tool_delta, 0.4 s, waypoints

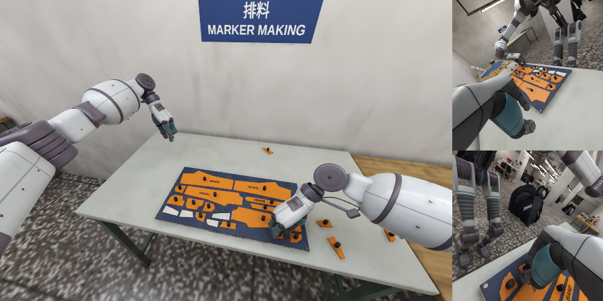R 191 562 239, -6 100 -5, -95 -7 -30, 11, tips 21 35 153, 23 79 155, 9 56 83. L -285 428 635, 6 100 -5, -80 7 60, 13, tips 21 -35 154, 23 -81 155, 9 -54 92. Base. Camera 603, 0 63 78, 100 0 0

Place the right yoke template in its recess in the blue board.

R500501492500500500502t500498500i499503500m500499508 L500500500t500500500i500500500m499500500 B500500500
